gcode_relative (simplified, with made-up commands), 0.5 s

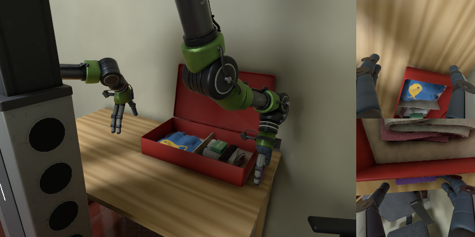R 462 -337 34, 5 1 -100, 99 16 5, 111, tips 0 -65 146, 12 63 147, -12 63 147. L 318 180 122, 7 1 -100, 95 32 7, 126, tips 0 80 143, 12 -79 143, -12 -80 143. Base. Camera -294 -544 527, 74 56 -39, 61 -79 2

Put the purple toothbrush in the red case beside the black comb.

T1 G91 G1 X0.8 Y0.7 Z-13.0 A-0.4 B1.6 C0.0 S103.4
T1 M100 (thumb) 0.0 1.9 -0.6
T1 M100 (index) 0.0 -1.2 0.1
T2 G91 G1 X0.0 Y0.0 Z0.0 A0.0 B0.0 C0.0 S125.5
